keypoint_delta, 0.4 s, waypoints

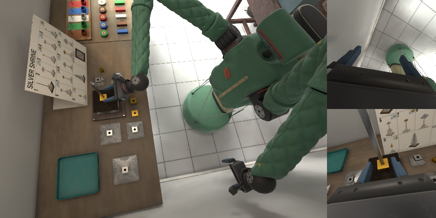R -239 736 302, -87 47 -15, -17 0 99, 54. L 393 750 -81, 0 100 0, -38 0 92, 110. Base. Camera 880, 8 95 30, 100 -9 0

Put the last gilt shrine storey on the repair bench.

R482524497500500500500500500 L500500500 B500500500
